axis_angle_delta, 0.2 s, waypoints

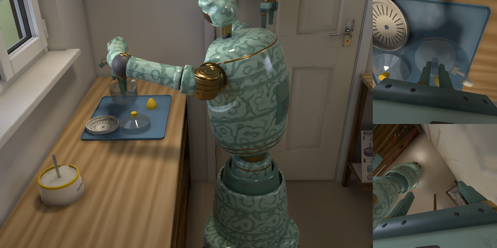R 114 -503 1104, 0 0 -100, 0 -100 0, 110. L 602 97 913, 0 -1 -100, 29 -96 1, 19. Base. Camera -457 1405 1651, 43 -76 -49, -88 -47 -5

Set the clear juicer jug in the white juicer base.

right position: 0.0 0.0 0.0
left position: -0.3 1.3 5.1; rotation: 0.00 0.02 1.00 2.0; gripper: 1.6
base: 0.0 0.0 0.0
